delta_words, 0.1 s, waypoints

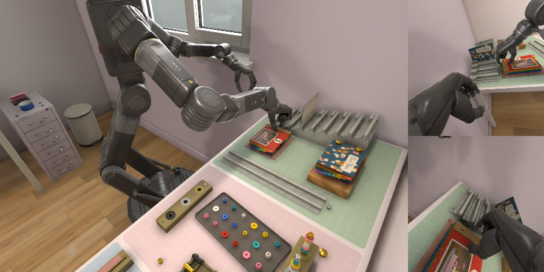R 280 593 823, 17 98 -7, 69 -7 72, 19, tips 14 23 124, 16 69 126, 6 44 72, -10 40 64, -21 39 58. L 170 528 1061, 5 93 -37, -94 18 30, 31, tips 15 -24 124, 21 -70 125, 4 -69 125, -12 -70 122, -28 -72 109. Base. Camera 644, -4 60 80, 100 7 0

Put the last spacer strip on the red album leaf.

R up 10 tipaway 0 close 6t501505500i500495500m500500502r500500501l500500502 L right 0 ccw 1 close 1i500500500m500500500l500500500 B501500500
